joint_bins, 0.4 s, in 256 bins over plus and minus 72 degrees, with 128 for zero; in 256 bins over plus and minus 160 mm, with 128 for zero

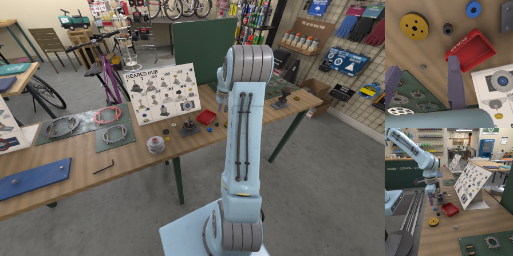R joints 25 31 -4 94 -13 62 -40, 538 -250 143, 5 0 -100, 14 99 0, 65. Torso joints 531. Camera 14 151 641, 65 -29 -71, -41 -91 0

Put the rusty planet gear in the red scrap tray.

108 114 121 126 124 138 164 231 128
